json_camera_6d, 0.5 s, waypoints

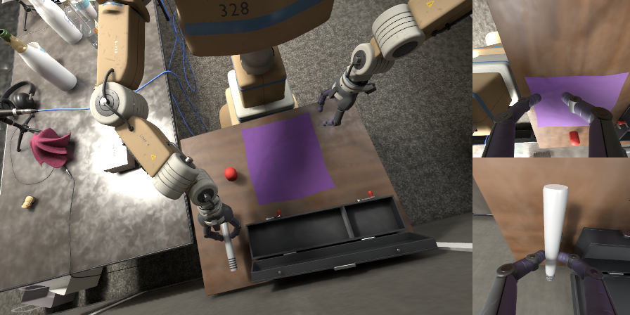R -29 232 712, 23 70 67, 96 -27 -5, 15, tips 0 -16 145, 0 16 146. L 271 -131 748, -12 37 92, 20 92 -34, 32, tips 0 25 146, 0 -24 147. Base. Camera 797, -14 -31 -94
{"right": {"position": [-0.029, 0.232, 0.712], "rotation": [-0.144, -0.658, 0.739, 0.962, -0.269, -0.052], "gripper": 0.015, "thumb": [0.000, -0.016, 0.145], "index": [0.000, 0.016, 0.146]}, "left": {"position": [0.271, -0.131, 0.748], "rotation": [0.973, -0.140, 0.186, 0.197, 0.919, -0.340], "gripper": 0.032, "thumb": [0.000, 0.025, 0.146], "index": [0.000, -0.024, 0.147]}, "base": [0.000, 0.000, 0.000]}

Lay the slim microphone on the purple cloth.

{"right": {"position": [0.017, 0.139, 0.715], "rotation": [-0.486, -0.485, 0.728, 0.770, -0.631, 0.094], "gripper": 0.000, "thumb": [0.000, 0.006, 0.135], "index": [0.000, -0.015, 0.129]}, "left": {"position": [0.271, -0.131, 0.748], "rotation": [0.973, -0.140, 0.185, 0.198, 0.919, -0.340], "gripper": 0.032, "thumb": [0.000, 0.025, 0.146], "index": [0.000, -0.024, 0.147]}, "base": [0.000, 0.000, 0.000]}
